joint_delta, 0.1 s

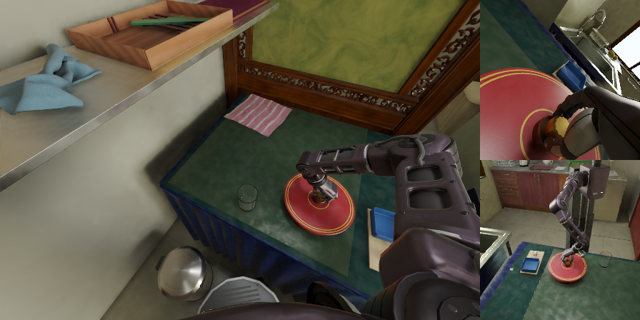R joints 78 49 -126 86 70 -81 165, 404 -369 93, 0 0 -100, -44 -90 0, 28, tips 13 20 104, 20 60 105, 5 61 104, -8 34 55, -18 33 49. Torso joints 823. Base. Camera 126 -14 724, 62 -9 -78, -15 -99 0

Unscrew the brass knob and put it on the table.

R500500500499500501499486t500506499i500497499m500498500r500500500l500500501
